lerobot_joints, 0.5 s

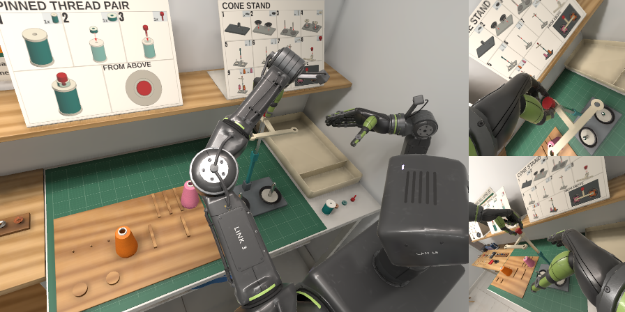R joints 26 51 37 127 98 -92 72, 358 -284 1183, 16 89 -42, 98 -18 0, 96, tips 15 -12 123, 21 106 124, 4 106 125, -13 107 122, -28 104 102. L joints 113 -1 -71 63 81 -85 34, 519 -117 1202, 1 0 -100, -85 53 -1, 13, tips 15 -27 124, 16 -66 125, 6 -44 69, -10 -42 62, -22 -41 56. Torso joints 379. Base. Camera 43 415 1681, 53 -48 -70, -56 -81 14
{"right_j1.pos": 25.9, "right_j2.pos": 50.9, "right_j3.pos": 37.0, "right_j4.pos": 126.6, "right_j5.pos": 97.9, "right_j6.pos": -92.5, "right_j7.pos": 72.0, "right_grip.pos": 100, "right_thumb_x.pos": 15.0, "right_thumb_y.pos": -12.0, "right_thumb_z.pos": 123.1, "right_index_x.pos": 21.1, "right_index_y.pos": 105.7, "right_index_z.pos": 124.2, "right_middle_x.pos": 4.0, "right_middle_y.pos": 106.2, "right_middle_z.pos": 125.3, "right_ring_x.pos": -12.5, "right_ring_y.pos": 106.7, "right_ring_z.pos": 121.6, "right_little_x.pos": -28.1, "right_little_y.pos": 104.4, "right_little_z.pos": 102.2, "left_j1.pos": 112.6, "left_j2.pos": -0.9, "left_j3.pos": -70.9, "left_j4.pos": 63.0, "left_j5.pos": 80.7, "left_j6.pos": -85.3, "left_j7.pos": 34.1, "left_grip.pos": 14, "left_thumb_x.pos": 14.9, "left_thumb_y.pos": -26.9, "left_thumb_z.pos": 123.8, "left_index_x.pos": 15.6, "left_index_y.pos": -65.7, "left_index_z.pos": 125.3, "left_middle_x.pos": 6.2, "left_middle_y.pos": -44.1, "left_middle_z.pos": 69.0, "left_ring_x.pos": -9.9, "left_ring_y.pos": -41.6, "left_ring_z.pos": 62.2, "left_little_x.pos": -21.6, "left_little_y.pos": -40.8, "left_little_z.pos": 55.8, "t1.pos": 379.1, "forward.pos": 0.0, "left.pos": 0.0, "turn_left.pos": 0.0}

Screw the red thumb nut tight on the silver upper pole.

{"right_j1.pos": 25.9, "right_j2.pos": 50.9, "right_j3.pos": 37.0, "right_j4.pos": 126.6, "right_j5.pos": 97.9, "right_j6.pos": -92.5, "right_j7.pos": 72.0, "right_grip.pos": 100, "right_thumb_x.pos": 14.9, "right_thumb_y.pos": -11.9, "right_thumb_z.pos": 123.1, "right_index_x.pos": 21.1, "right_index_y.pos": 105.6, "right_index_z.pos": 124.3, "right_middle_x.pos": 3.9, "right_middle_y.pos": 106.2, "right_middle_z.pos": 125.3, "right_ring_x.pos": -12.6, "right_ring_y.pos": 106.7, "right_ring_z.pos": 121.6, "right_little_x.pos": -28.2, "right_little_y.pos": 104.3, "right_little_z.pos": 102.2, "left_j1.pos": 112.6, "left_j2.pos": -0.9, "left_j3.pos": -70.9, "left_j4.pos": 63.0, "left_j5.pos": 80.7, "left_j6.pos": -85.3, "left_j7.pos": 34.1, "left_grip.pos": 0, "left_thumb_x.pos": 9.5, "left_thumb_y.pos": -46.0, "left_thumb_z.pos": 119.8, "left_index_x.pos": 20.7, "left_index_y.pos": -47.2, "left_index_z.pos": 119.3, "left_middle_x.pos": 6.2, "left_middle_y.pos": -44.1, "left_middle_z.pos": 69.1, "left_ring_x.pos": -9.9, "left_ring_y.pos": -41.6, "left_ring_z.pos": 62.4, "left_little_x.pos": -21.4, "left_little_y.pos": -40.8, "left_little_z.pos": 55.8, "t1.pos": 379.0, "forward.pos": -0.1, "left.pos": 0.2, "turn_left.pos": 0.0}
